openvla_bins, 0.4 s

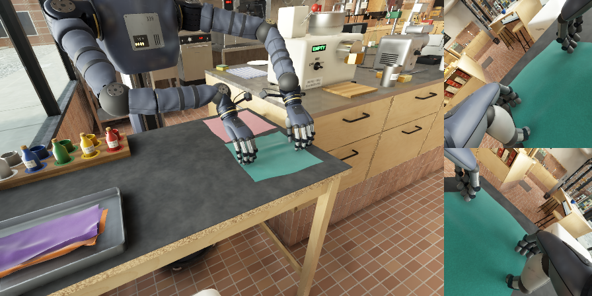R 77 26 745, 8 89 46, 52 35 -78, 48, tips 15 16 124, 21 78 126, 4 79 125, -13 79 122, -28 81 109. L 261 -18 799, 9 89 45, -17 -44 88, 48, tips 15 -15 124, 21 -78 125, 4 -79 125, -13 -80 122, -28 -81 110. Base. Camera 422, -6 -86 -51

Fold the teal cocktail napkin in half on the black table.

129 128 127 128 128 128 116 128 132 128 128 125 128 128 128 128 128 123 128 128 123 128 128 129 127 129 127 129 115 128 125 128 128 130 128 128 129 128 128 133 128 128 133 127 128 128 128
